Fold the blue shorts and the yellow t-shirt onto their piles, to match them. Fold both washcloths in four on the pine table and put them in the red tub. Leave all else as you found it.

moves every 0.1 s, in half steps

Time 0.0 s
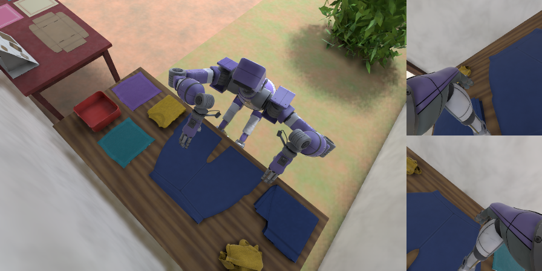C563 R497738365500600500441500419096t515488623i521606624m504606625r487607622e474717445 L593741327500600500558500581096t515512623i521394624m504394625r487393622e667738360

hold
B502502503
B506508509
B512515518
B517523527
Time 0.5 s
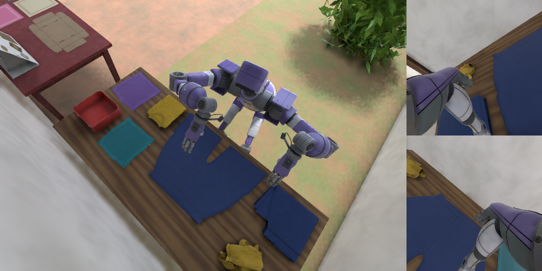C563 R502738357500600500445500417096t515488623i521606624m504606625r487607622e475717438 L600741322500600500555500583096t515512623i521394624m504394625r488393622e671738358

B521529535
B523532538
B524533540
B524533540
B522530537
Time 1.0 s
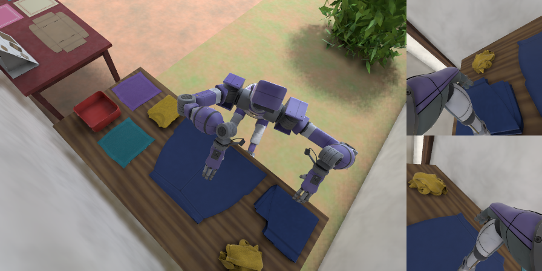C563 R527738324500600500457500410096t515488623i521606624m504606625r487607622e488717402 L629741304500600500543500590096t515512623i521394624m504394625r487393622e693738350

B519525530
B514519522
B508512514
hold
hold
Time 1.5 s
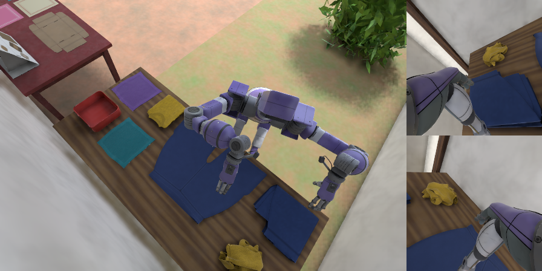C563 R539738312500600500463500407096t515488623i521606624m504606625r487607622e497717383 L642741298500600500537500593096t515512623i521394624m504394625r487393622e705738347

hold
hold
hold
hold
hold
hold
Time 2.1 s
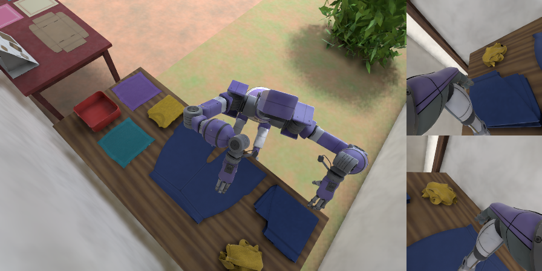C563 R539738312500600500463500407096t515488623i521606624m504606625r487607622e497717384 L641741298500600500537500593096t515512623i521394624m504394625r488393622e705738348

R502502499501500498500
R507506496502500492500
R514512494505502485500e501502498
R523518492506502479500e501502498
R530522490507504471500e501504496
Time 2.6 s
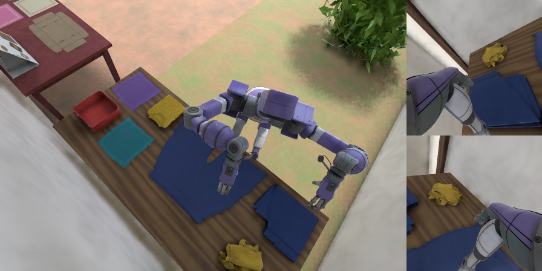C563 R543741311513599504462508408096t515488623i521606624m504606625r487607622e497718383 L642741298500600500537500593096t515512623i521394624m504394625r488393622e705737348

R539526489509506461500e500514494
R544524486512508453500e500514494
R551520482513512448500e502510492
R554514479518518441500e502512492
R554508472519524435500e503518488
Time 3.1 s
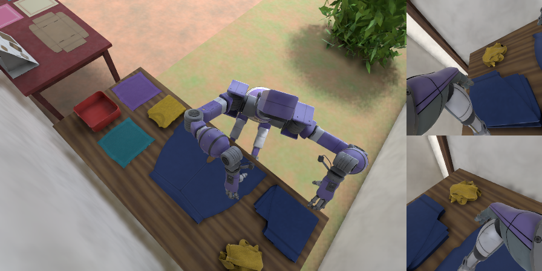C563 R558746306558580512463539416096t515488623i521606624m504606625r487607622e498721381 L642741298500600500537500593096t515512623i521394624m504394625r488393622e705738348

R553500463522528427500e503520488
R548488456524536419500e500522492
R535478444529544415500e501522490 Le500502500
R517470430532550412500e501524488
R496466415534556408500e501526490
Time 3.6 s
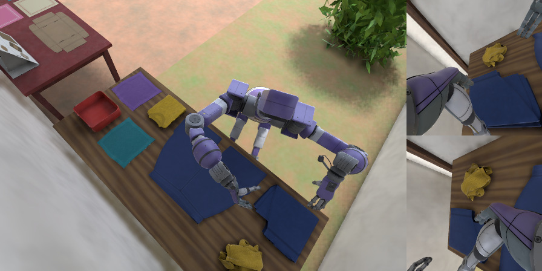C563 R569738290599514491484581444096t515488623i521606624m504606625r487607622e499727378 L642741298500600500537500593096t515512623i521394624m504394625r488393622e705738347

R472464404537560404500e503526488
R446462401534560406500e502526492
R428460406528562404500e497528497
R421462422520558406500e490532505
R416466444513556412500e485532510
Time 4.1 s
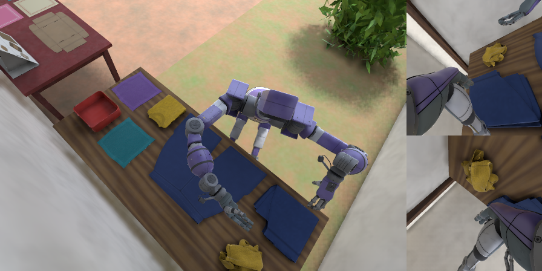C563 R552724264559446440538584462096t515488623i521606624m504606625r487607622e499734376 L642741298500600500537500593096t515512623i521394624m504394625r488393622e705738347

R417478463513554420500e480532517
R427498478521550423500e483532514
R439526486535542417500
R461548491548532408500
R484570497558526402500e501528498
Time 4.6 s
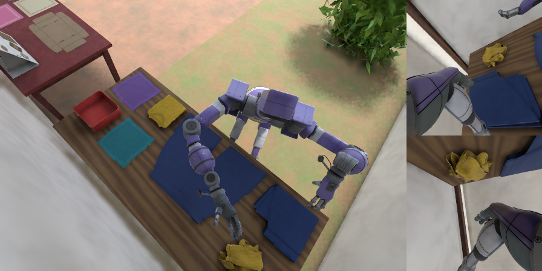C563 R533730258484456412578550461096t515488623i521606624m504606625r487607622e496742379 L641741298500600500537500593096t515512623i521394624m504394625r487393622e705738347

R507584506564520402500e503526497
R518594516568518403500e506524493
R512586522567522414500e509516492
R493580523568528426500
R459564517566536438500
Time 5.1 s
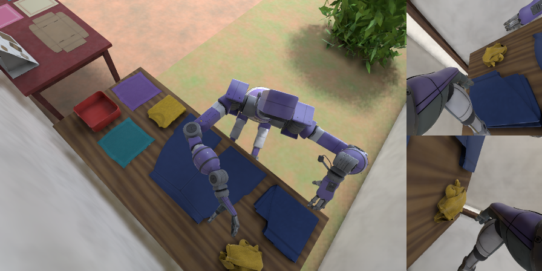C563 R532757263459540418590503456096t515488623i521606624m504606625r487607622e497747377 L642741298500600500537500593096t515512623i521394624m504394625r488393622e705738347

R427538514561542449500
R416518517552542457500
R422506525547538462500e506460493
R439498530542532464500e507462496
R453490532535528467500e508470494
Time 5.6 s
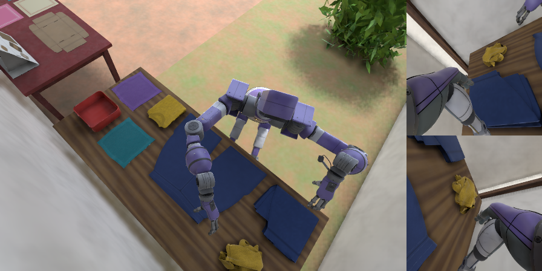C563 R513762271462585462569498428096t515488623i521606624m504606625r487607622e499739375 L642741298500600500537500593096t515512623i521394624m504394625r488393622e705738347

R468488530530522469500e507470496
R477488529527518473500
R484484525521514477500
R491484522516510482500
R495488517510508486500
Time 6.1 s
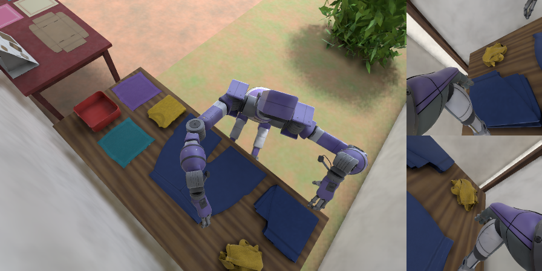C563 R509759279479597485558500419096t515488623i521606624m504606625r487607622e501733374 L642741298500600500537500593096t515512623i521394624m504394625r488393622e705738347

R497492512507504490500
R496496505504502493500
hold
R500500500
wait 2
R500502500t500503501i500497501m500497500r500497500 L494502505500508500500t500497501i500503501m500503500r500503500
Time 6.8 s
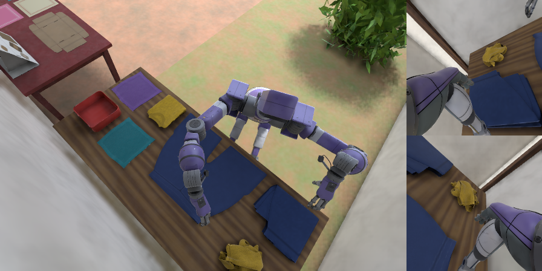C563 R508758280483598488557500418096t515488623i521606624m504606625r487607622e502733374 L642741298500600500537500593096t515512623i521394624m504394625r488393622e705738347

R499504498t500508501i500492501m500491500r500491500 L486504511500516500500t500492501i500508501m500509500r500509500
R499506498t500512501i500489501m500488500r500488500 L478506517500524500500t500488501i500511501m500512500r500512500
R499508498502498501500t500511500i500488500m500488500r500488500 L473508521500530500500t500488500i500512500m500512500r500512500e505500504
R499510498t500511500i500489500m500488500r500488500 L472510523500532500500t500489500i500511500m500512500r500512500e505500504
R501510498t500512500i500489500m500488500r500488500 L475512522500532500500t500488500i500511500m500512500r500512500e505502504
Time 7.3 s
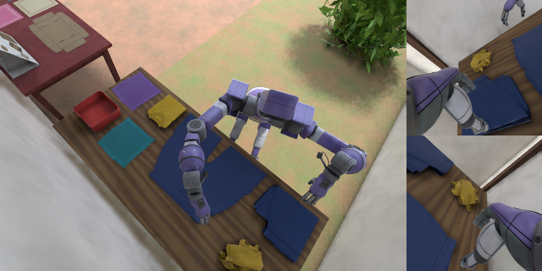C563 R508759280483598489558500418074t515502624i521590625m504591625r488591622e502733373 L636743303500600500558500582073t515497624i521410625m504409625r488409622e705738348

R499510498500498500500t500504500i500499500m500497500r500494500 L473514521502534501500t500497500i500501500m500501500r500506500e504504501
R499510496t500510500i500495500m500498500r500495500 L472516523502534501500t500489500i500505500m500502500r500505500
R499512496t500501500i500498500m500498500r500498500 L475518522500532500500t500499500i500502500m500502500r500502500
R499512498499498502500t500504500i500496500m500495500r500496500 L475518522499532502500t500496500i500504500m500505500r500504500
R499512498i500496500m500495500r500498500 L475520522499532502500t500499500i500504500m500505500
